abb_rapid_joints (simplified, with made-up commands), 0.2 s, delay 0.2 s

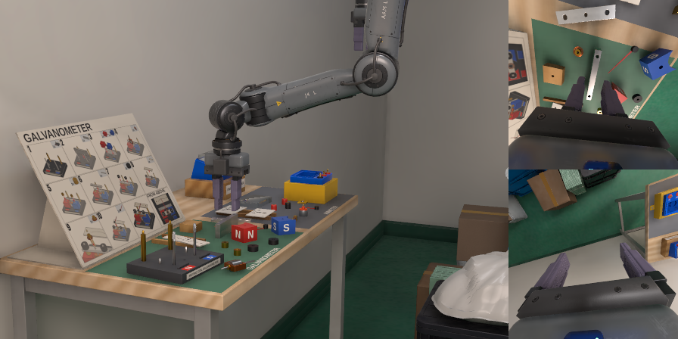R joints -30 108 15 104 -71 11 112, 392 -525 427, 0 0 -100, 0 100 0, 94. L joints 1 -8 17 80 36 -76 47, 388 331 69, 0 0 -100, -99 -17 0, 32. Torso joints 726. Base. Camera -483 1720 452, 49 -85 -18, -87 -50 1
T_ROB_R: MoveAbsJ [-29.7,107.6,14.5,103.5,-70.6,11.0,112.2], v10, fine, tool0;
T_ROB_R: g_MoveTo 94.0;
T_ROB_L: MoveAbsJ [1.4,-8.4,16.8,79.6,36.3,-76.0,47.3], v10, fine, tool0;
T_ROB_L: g_MoveTo 32.4;
Set_torso [725.8];
Set_base [0.0,0.0,0.0];

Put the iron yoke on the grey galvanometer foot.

T_ROB_L: MoveAbsJ [1.5,-8.7,17.2,79.3,36.1,-75.3,47.4], v10, fine, tool0;
